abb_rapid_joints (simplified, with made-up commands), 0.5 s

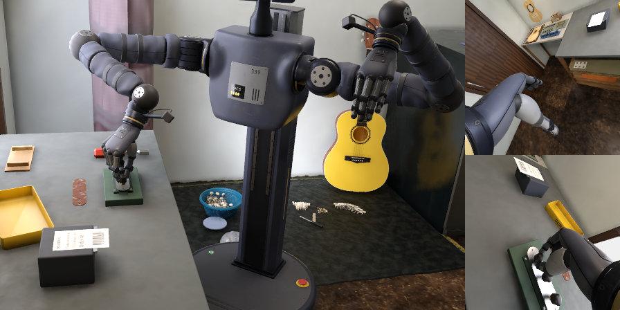R joints 98 48 -110 124 49 -75 94, 505 -176 65, 0 0 -100, 99 -16 0, 6, tips 15 31 124, 16 61 125, 7 44 64, -10 41 57, -22 41 52. L joints 19 90 30 118 96 -100 29, 375 410 346, 0 0 -100, -100 0 0, 96, tips 15 12 123, 21 -106 124, 4 -106 125, -13 -107 122, -28 -104 102. Torso joints 592. Camera 1607 669 740, -83 -39 -40, -45 89 6
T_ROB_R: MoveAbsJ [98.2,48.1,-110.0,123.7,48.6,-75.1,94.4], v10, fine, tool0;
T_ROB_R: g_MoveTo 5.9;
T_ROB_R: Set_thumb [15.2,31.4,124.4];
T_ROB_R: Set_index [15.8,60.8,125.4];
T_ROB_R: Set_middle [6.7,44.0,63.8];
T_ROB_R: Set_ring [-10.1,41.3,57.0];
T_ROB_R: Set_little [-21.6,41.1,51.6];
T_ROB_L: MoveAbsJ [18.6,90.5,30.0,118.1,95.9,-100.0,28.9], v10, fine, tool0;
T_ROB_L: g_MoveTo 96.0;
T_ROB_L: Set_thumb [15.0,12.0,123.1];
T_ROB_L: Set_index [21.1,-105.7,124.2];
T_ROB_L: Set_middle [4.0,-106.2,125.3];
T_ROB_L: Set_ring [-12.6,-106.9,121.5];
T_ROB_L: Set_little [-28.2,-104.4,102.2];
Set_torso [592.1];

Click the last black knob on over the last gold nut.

T_ROB_R: MoveAbsJ [98.4,48.2,-109.9,123.8,48.9,-75.1,94.3], v10, fine, tool0;
T_ROB_R: g_MoveTo 16.9;
T_ROB_R: Set_thumb [15.0,21.5,124.7];
T_ROB_R: Set_index [14.8,70.0,125.5];
T_ROB_R: Set_middle [6.7,43.9,67.8];
T_ROB_R: Set_ring [-9.6,39.9,60.2];
T_ROB_R: Set_little [-21.5,41.0,52.8];
T_ROB_L: MoveAbsJ [18.6,90.4,30.1,118.2,95.9,-100.1,28.9], v10, fine, tool0;
